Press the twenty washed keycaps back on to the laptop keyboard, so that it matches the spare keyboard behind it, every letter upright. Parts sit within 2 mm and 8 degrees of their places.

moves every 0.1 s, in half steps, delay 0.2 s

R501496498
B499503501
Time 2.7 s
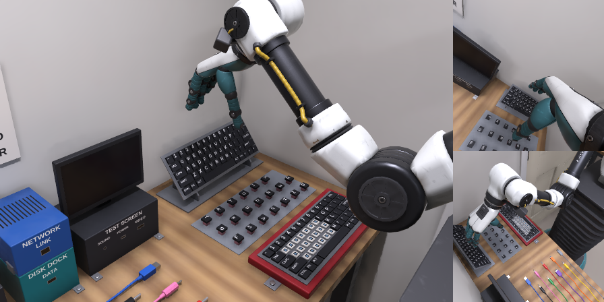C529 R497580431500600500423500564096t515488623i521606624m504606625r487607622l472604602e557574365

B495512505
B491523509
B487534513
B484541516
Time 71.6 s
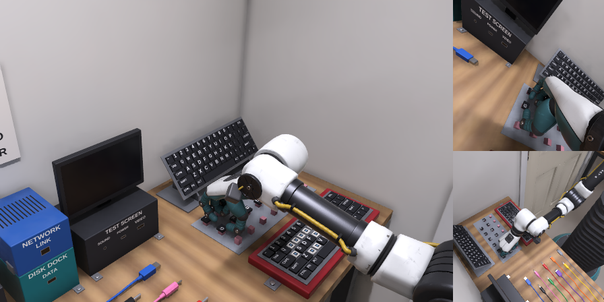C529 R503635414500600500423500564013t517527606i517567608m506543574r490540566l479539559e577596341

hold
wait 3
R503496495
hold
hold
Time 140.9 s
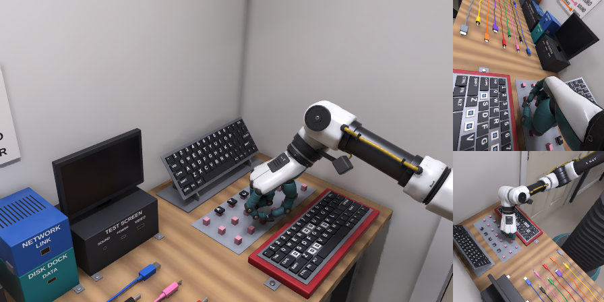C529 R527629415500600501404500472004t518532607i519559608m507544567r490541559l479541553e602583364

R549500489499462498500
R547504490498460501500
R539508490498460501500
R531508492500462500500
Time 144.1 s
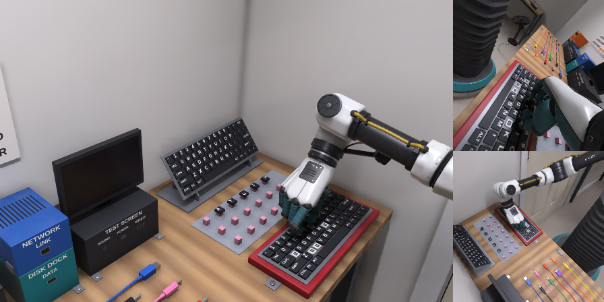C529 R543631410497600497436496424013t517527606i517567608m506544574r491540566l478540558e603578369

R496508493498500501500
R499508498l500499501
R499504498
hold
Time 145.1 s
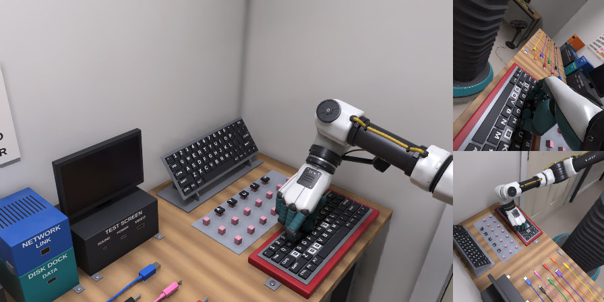C529 R541633408495600493436492424013t517528606i517567608m506544574r491540566l478539560e602579368

R492474502500522500500
R485480504502530499500
R475486509502536499500
R468490513502538499500
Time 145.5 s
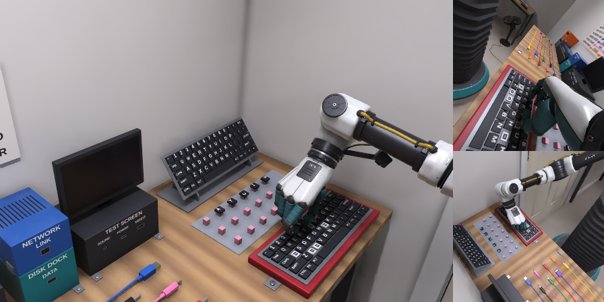C529 R540629408494600494428492431013t517527607i517567608m506544574r491540566l478539560e606578368

R465492516502538499500
R461496517501538498500
R461498519501538498500
R461498519502538499500
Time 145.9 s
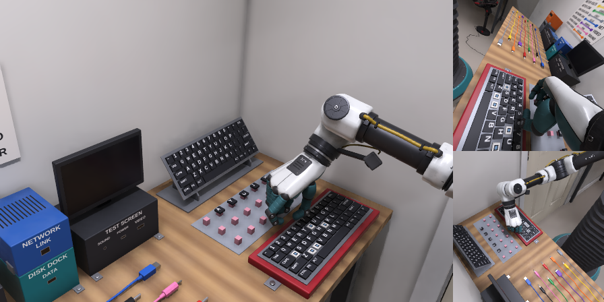C529 R534628411494600497412493452013t517527607i517567608m506544574r491540566l478539560e608579367

R461496519502538499500
R461496517501538498500
R461496517501538498500
R463496516501538498500
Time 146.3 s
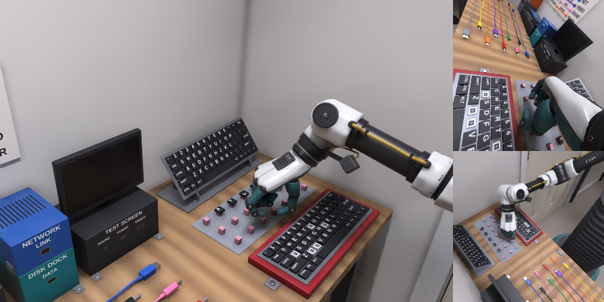C529 R526628416495600498403495477013t517527607i517567608m506544574r491540566l478539560e604582365

R463496518501538498500
R461498519501538498500
R461498519501538498500
R461496519501538498500
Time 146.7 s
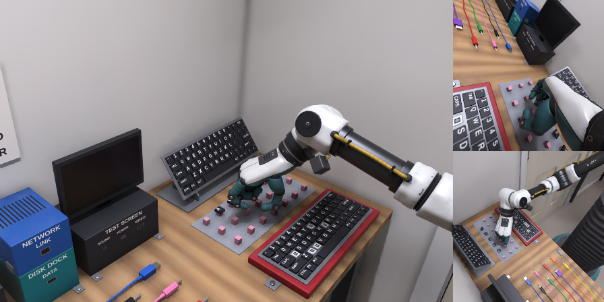C529 R518628420497600499400497504013t517527607i517567608m506544574r491540566l478539560e597585362

R463498516501540498500
R461500517501540498500
R461504519501538498500
R465508518501538498500
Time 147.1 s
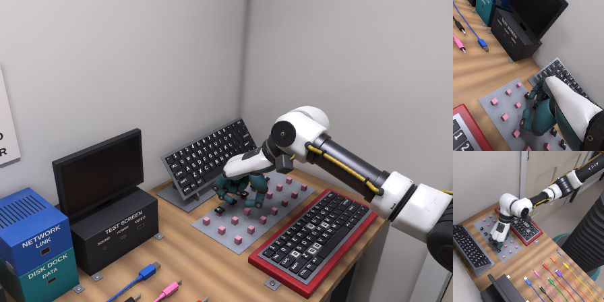C529 R510628424498600500405498532013t517527607i517567608m506544574r491540566l478539560e587588358

R471514514501538498500
R481518505499534498500
R488518501500528500500
R496516499502518499500
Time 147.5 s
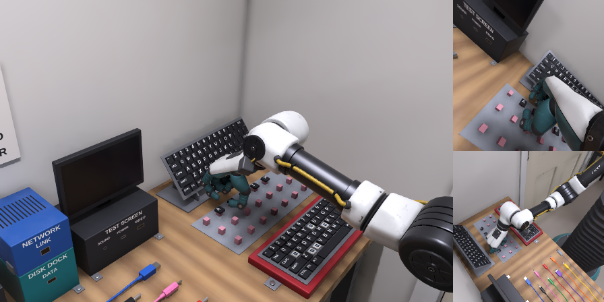C529 R504631428500600500417500555013t517527607i517567608m506544574r491540566l478539560e576588354

R499514498502510499500
R501510498
R499504498
hold
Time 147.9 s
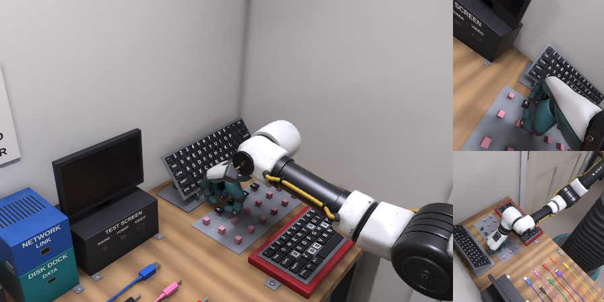C529 R503635428500600500424500565013t517527607i517567608m506544574r491540566l478539560e572589352

R499496498
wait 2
R499498498t500505500i500495500
R500498500
Ri500495500
Ri501495500
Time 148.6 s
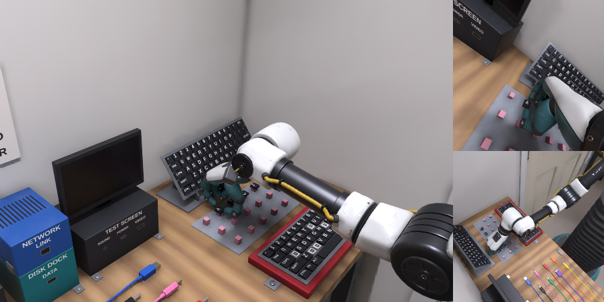C529 R503636428500600500424500565011t517528607i517566608m506544574r491540566l478539560e572589351

R499496498t500501500i501495500
Rt500502500i501495500
Rt500499499i500499499
Rt500502498i500497498m500500498r499500499l501501498
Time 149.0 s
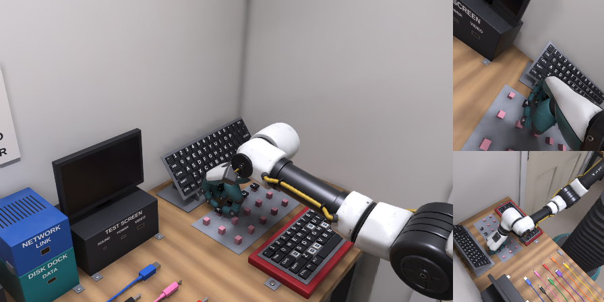C529 R502636429500600500424500565004t517532607i518560608m506544574r491540566l478539560e572589352

R501492498t501502498m500500497r499500497
R501484496t501504499l501500497
R508476490i501496498m500500497r500500497l500500497
R518472481t500503498m500500497r500500497
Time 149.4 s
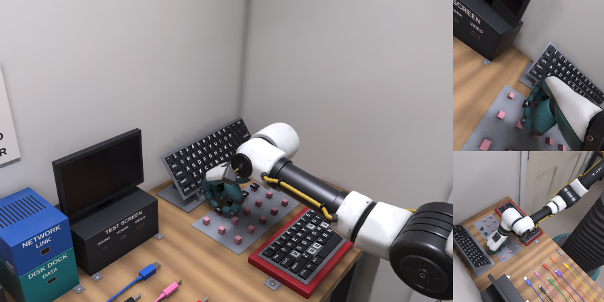C529 R502636429500600500424500565004t517532606i518559608m506544572r490540564l479540558e572589352

R534472466m500500497l500500498
R550474454m500500497r500501498l500501498
R563480442
R572484435
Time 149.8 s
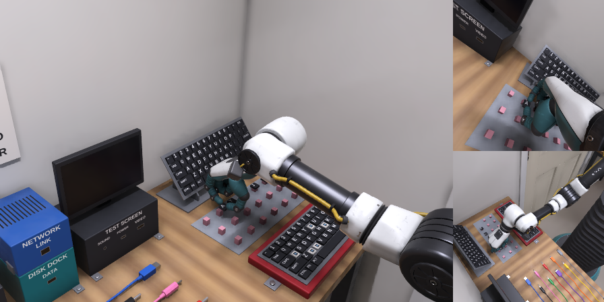C529 R506631426500600500424500565004t518532607i519559608m506544568r490540561l478540555e577591350

R575492430
R575496430
R572500429
R566504431
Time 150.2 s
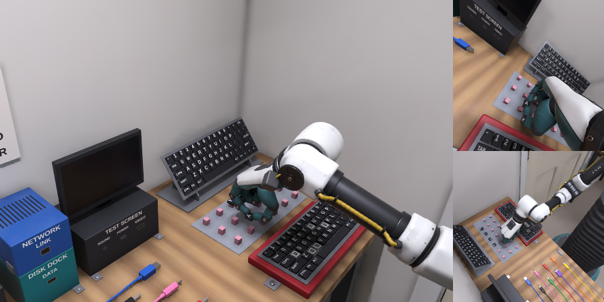C529 R519628413500600501424499565004t518532607i519559608m506544567r490541560l478541554e595596344

R556508437
R543510453
R529510469
R516508483
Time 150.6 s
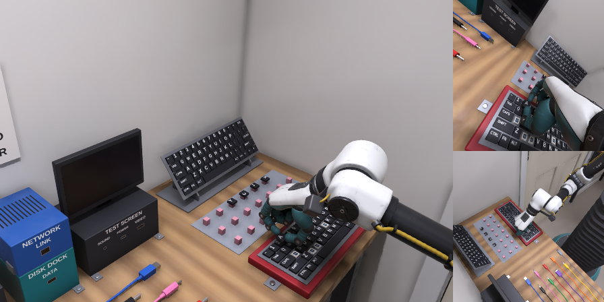C529 R532629401500600501424499565004t518532607i519559608m506544567r490541560l478541554e615597337

R506508492
R501506496
R499504498
hold
